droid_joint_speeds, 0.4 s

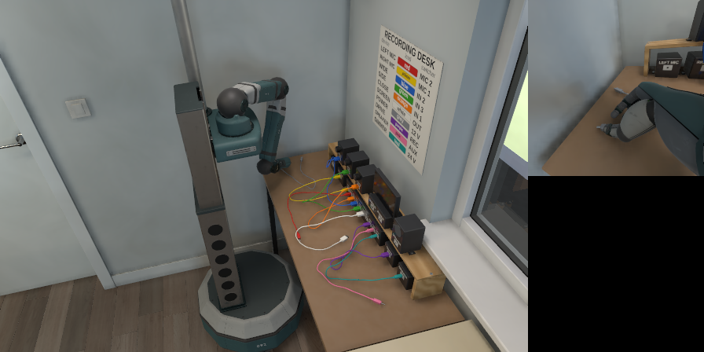R joints -47 99 114 -90 62, 281 294 28, -4 74 -67, 100 5 0, 7, tips 15 31 124, 16 63 125, 7 43 74. Torso joints 804. Base. Camera -46 -1339 1219, 11 79 -60, 97 -21 -9

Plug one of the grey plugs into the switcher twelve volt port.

[-0.04, 0.09, -0.15, 0.06, 0.00, 0.92, 0.000, 0.000, 0.000, 0.000, 0.000, 0.000, 0.000, 0.000, 0.000, 0.000, 0.000, 0.000, 0.000]
